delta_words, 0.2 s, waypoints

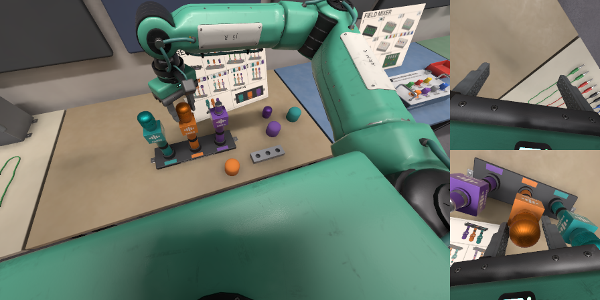R -126 340 335, 1 100 0, -68 1 -73, 53. L -554 269 171, 0 100 -1, -58 -1 -82, 110. Base. Camera 566, 0 86 50, 100 0 0

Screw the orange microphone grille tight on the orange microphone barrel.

R near 1 tipaway 0 close 20 L right 0 B500500500
